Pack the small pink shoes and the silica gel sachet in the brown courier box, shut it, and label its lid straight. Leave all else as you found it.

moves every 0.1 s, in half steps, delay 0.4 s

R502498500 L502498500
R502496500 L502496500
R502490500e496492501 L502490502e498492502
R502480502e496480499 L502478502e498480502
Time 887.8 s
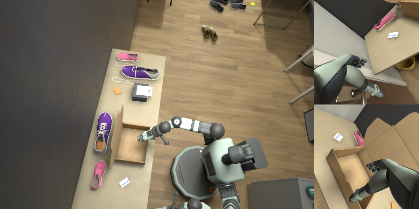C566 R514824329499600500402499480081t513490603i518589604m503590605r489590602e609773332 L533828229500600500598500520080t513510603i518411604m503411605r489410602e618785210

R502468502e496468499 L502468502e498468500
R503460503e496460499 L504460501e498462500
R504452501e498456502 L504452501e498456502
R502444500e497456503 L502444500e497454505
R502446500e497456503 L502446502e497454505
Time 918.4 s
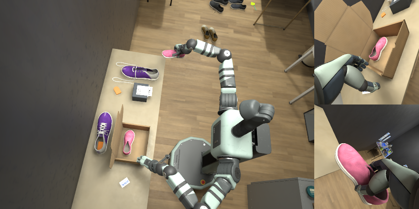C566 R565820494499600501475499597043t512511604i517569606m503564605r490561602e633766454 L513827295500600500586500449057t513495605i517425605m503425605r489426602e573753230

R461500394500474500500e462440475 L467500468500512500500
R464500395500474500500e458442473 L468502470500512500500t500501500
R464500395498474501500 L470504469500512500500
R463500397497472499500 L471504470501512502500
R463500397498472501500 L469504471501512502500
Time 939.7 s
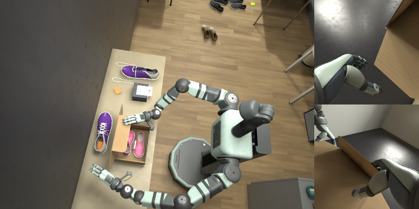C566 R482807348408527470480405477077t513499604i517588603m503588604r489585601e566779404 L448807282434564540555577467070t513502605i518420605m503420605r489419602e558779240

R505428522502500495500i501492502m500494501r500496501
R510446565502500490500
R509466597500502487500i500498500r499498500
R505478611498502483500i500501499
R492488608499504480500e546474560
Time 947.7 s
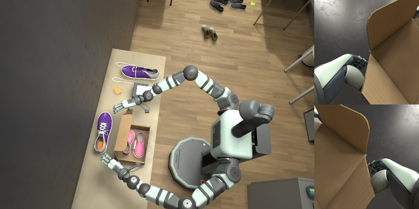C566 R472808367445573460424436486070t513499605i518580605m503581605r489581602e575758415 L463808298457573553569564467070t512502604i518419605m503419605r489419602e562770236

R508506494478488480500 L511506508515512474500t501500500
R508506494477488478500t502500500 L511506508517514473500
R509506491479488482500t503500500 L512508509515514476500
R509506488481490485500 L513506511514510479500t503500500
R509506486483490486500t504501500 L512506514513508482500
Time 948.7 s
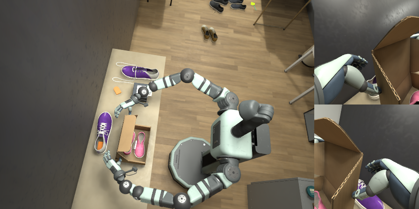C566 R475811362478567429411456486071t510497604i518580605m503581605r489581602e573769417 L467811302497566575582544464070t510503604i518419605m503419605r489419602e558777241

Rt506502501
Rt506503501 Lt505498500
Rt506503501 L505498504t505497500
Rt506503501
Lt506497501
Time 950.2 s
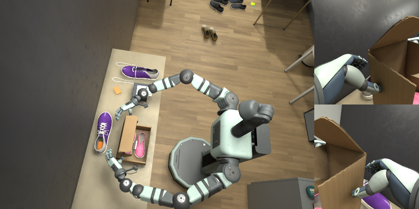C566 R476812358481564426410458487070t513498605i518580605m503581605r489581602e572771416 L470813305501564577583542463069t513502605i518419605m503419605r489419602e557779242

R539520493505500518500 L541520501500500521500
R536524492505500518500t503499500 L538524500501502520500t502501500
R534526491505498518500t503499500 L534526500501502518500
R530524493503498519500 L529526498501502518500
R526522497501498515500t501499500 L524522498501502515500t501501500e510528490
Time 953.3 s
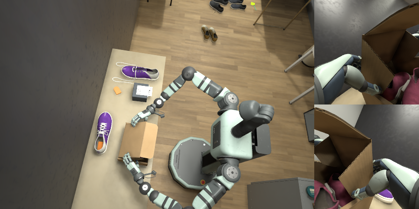C566 R500832354465563430424438482072t512497604i518582605m503582605r489581602e577777426 L493832302486563576569562462071t512503604i517419605m503419605r489419602e569786226

R537430530508506502500t499499501i500500499 L508496494497500506500i500498499
R544414506514508506500t498500500i500503499m499501499 L505498493497500506500t499501500
R547406486519510506500i500504499 L505504493
R548404474522512507500t499500500 L503508496t498499501
R547408468522512507500 L502512499498500501500i501501501
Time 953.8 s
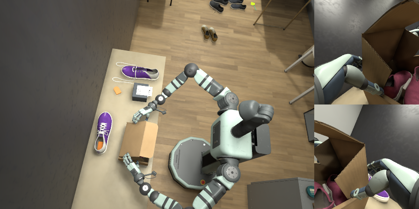C566 R503826360465563431423438482071t515496604i517579607m504582606r489583602e582772430 L493832301485564575567563461080t514508604i517414605m503414605r489413602e569786225

R541420458519510506500e531424477 L503512501i500503501
R531438447516508505500 L503512501i500505502
R515462431511506503500
R505484416 Li500506502
R497498402
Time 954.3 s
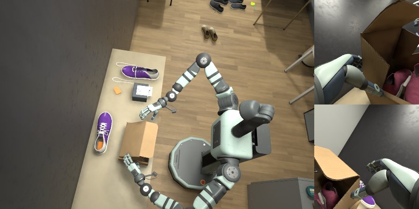C566 R514804358455571446425437480074t513496605i517582606m503583605r489583602e595749433 L493833300483565574565564460080t513508604i518410604m503413605r489413602e569786225

R494506396 L503506501i499506502
R494514396 Li499506501
R495520405 Lt499499500
R495526432 Li498505501
R497524461
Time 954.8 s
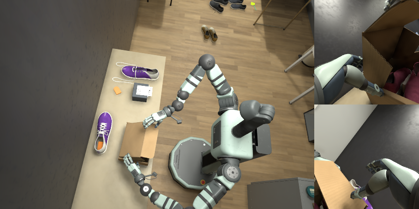C566 R518795339451574454425437478074t513496605i517582605m503583605r489583602e591736417 L493834300482565574565564459080t513508604i519412605m503413605r489413602e569787225

R500514484 Li498505502
hold
R504500503
Li500506501
hold
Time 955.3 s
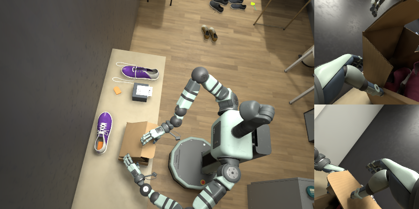C566 R516801318451574454425437478074t513496605i517582605m503583605r489583602e581737398 L493834300483565574565564459080t513508604i518413604m503413605r489413602e569786225

Lt499499500i500505501m500501500r500501500
L504498503t499501499i500502500m500499500r500499500
L505492502i500503500
L505486504i500504501
L505484509t500501500i500506502m500499500
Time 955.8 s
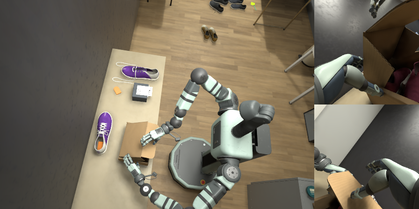C566 R516801317451574453425437478074t513496605i517582605m503583605r489583602e580737397 L493834300483565574565564459080t513508604i517415605m503413605r489413602e569786225

L504490512t501501501i500506502
L505500509i500504501
L504508507
L503512505i501502500
L505512504
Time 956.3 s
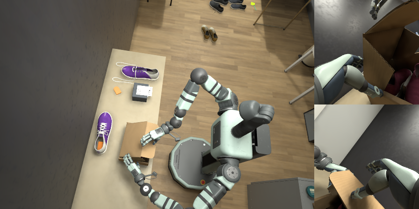C566 R516801317451574453425437478074t513496605i517582605m503583605r489583602e580737397 L493832301483565574565564459080t512509603i517417606m503412605r489412602e570785225

hold
Lt499501500i500505501
hold
Rm500499500r500499500 Lt498502499i500507501
R502504504t500503500i500497500m500496500r500496500
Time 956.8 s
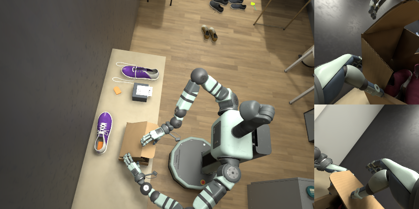C566 R516801317451574453425437478074t513496605i517582605m503583605r489583602e580737397 L494833301482565574565564460080t514509604i517417606m503412605r489412602e569786225

R503514505t500504500i500496500m500494500r500495500e490514503 Li500508502
R503526505500502500500t500504500i500496500r500495500e485522501 Lt498503499
R501536506t500503500i500496500m500497501r500496500
R500544504t499500500i500501500m500499500
R496544505t500509500i500496500m500497500
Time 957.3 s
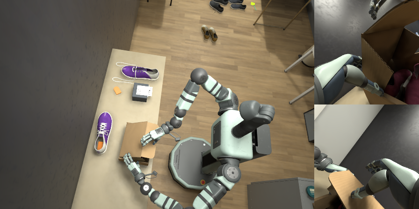C566 R516802318451574453425437478070t513497605i517580606m503580605r489581602e580737397 L494833302482565574565564459080t513508604i517418606m503412605r489412602e569786225

R493544504t500521499i500489500m500493499 Lt498504499i500503500
R493544504t501531496i500482499m500490499 Li500501500
R490544503t499495499i501502499m500502500 Li500500499
R487546505t497484500i500508500 Lt498505498i500496499
R487548505t496477500i500511500 Li500491498
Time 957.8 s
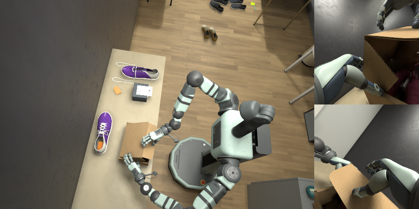C566 R516812318451574454425437479059t513504605i517576606m503575605r489576602e575744396 L494833302483565574565564459078t513508604i517422607m503412605r489412602e569786225

R492546506t495484498i500504500 Li500491499
R500546504t495491498 Lt498506498i500493499
R502544504t495496499i500499500
R505542502502500499500t494500500
R509536500502500495500t495503500
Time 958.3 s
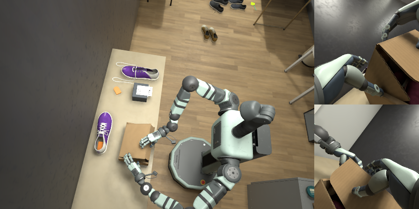C566 R513823318451574454425437479063t515501605i518576605m503575605r489576602e570752393 L494833301483565574565564459080t513508604i517417606m503412605r489412602e569786225

R508532498503500489500t497505501i500497500m500498500r500499500 L502510504
R508530494507500483500t499510502i500491501m500493501 Lt499507497
R506528494508498485500t499511502i500490501m500492501r500498501
hold
Rt499509501r501497501
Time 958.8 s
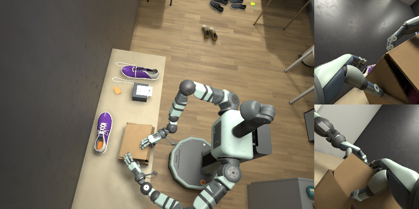C566 R514831318452575454424438479072t513496603i518580605m503580604r489579602e567758390 L494833302483565574565564459080t512508604i518413605m503412605r489412602e569786226

Rr501498501 Lt501506498
Lt501507498
R506516494503496501500
R512500496497498515500r500498500
R512490498494498523500 Lt501507498
R510484502493498524500
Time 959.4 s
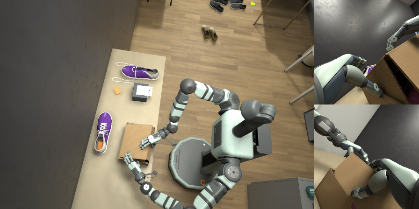C566 R515832319455577455421442479071t514499605i518582604m503583604r490582602e568757391 L494833302483565574565564459080t511509604i518413605m503412605r489412602e568786226

R502484504496498518500
R489490506r500499500 Lt497506498
R483496507t499507500
R480502506499500498500t499507500m500499500e497510520 Lt497506497
R483506502501500493500t499507500i499497500m500498500r500499500
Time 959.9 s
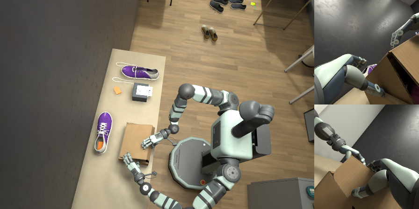C566 R516830318444568452431430481062t514501605i518575605m503575605r490580602e567758384 L493833301483565574565564459080t515509604i518413605m503412605r489412602e569786225

R488512502504500486500t499507500i499496500
R493514499505500484500m500498500r500499500
R496516500506500481500m500498500r500499500 Lt499505498
R500516500506500481500
R504516500505500479500t498504500i500498500r500499500
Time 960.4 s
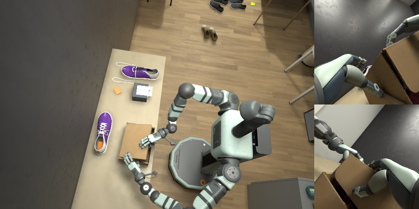C566 R513829319445569452431431480057t514503605i518573605m503573605r490579602e566759386 L494833302483565574565564459080t513510603i518413605m503412605r489412602e569786226

R511512499507500478500t498502500m500499500
R516508496507500476500i501500500
R514504497506500481500t498502500m500499500
R509502500t498502500i500501500
Re498506505
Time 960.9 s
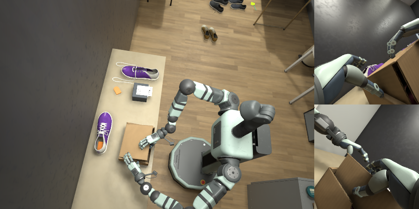C566 R513833318457578455420444478056t514503605i517571605m503572605r490578602e567758391 L494833302483565574565564459080t513510603i518413605m503412605r489412602e569786226

Lt498505498
Rt500499500
Lt497506498
R504500500502498495500m500497500 L504500498t497508496i500498499m500499500r501498500
R505500502504498486500t500499500i500502500m500499500 L502488492t497509496
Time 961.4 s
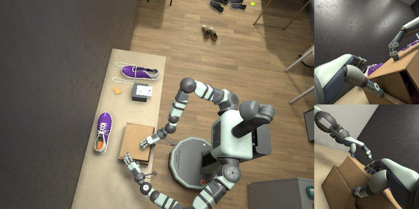C566 R515834318465584458415452477058t513504605i518573605m503575605r490578602e569756393 L493833302483565574565564459080t513510603i518413605m503412605r489412602e569786226

R507500501506498477500t500498500i500504500m501502500 L499474473m500499500r500499500
R507498501509498470500i500505500r500501500 L496464450t500498501
R506498499511498465500i500503500 L497470452t502494503
R506504499511500462500 L500484475t502493503
R506510499511500462500
R505516502510500463500
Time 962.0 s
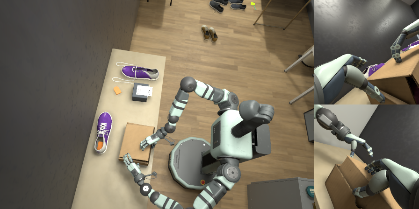C566 R516834318473587460412461474061t512503605i518575605m503577605r490578602e569754393 L493831299483565574566563459080t511518600i517414605m503411605r490410602e570784224

R505518502510500468500r500499500
R505522502508500473500m499497500
R504520500505500484500m499499500
R503516501r499497501
R504512503
